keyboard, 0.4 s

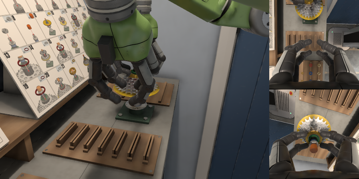R 8 190 520, 0 100 0, -100 0 -3, 30, tips 18 -24 130, 18 22 130, -18 22 131, -18 -23 131. L -10 155 344, 11 91 41, 97 0 -25, 13, tips 19 15 147, 18 -14 147, -18 -14 147, -18 15 147. Base. Camera 300, 1 41 91, 100 -2 0

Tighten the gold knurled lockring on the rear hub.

R> r1 z8 thumb 0 -5 1 index 0 6 1 middle 0 7 1 ring 0 -7 1
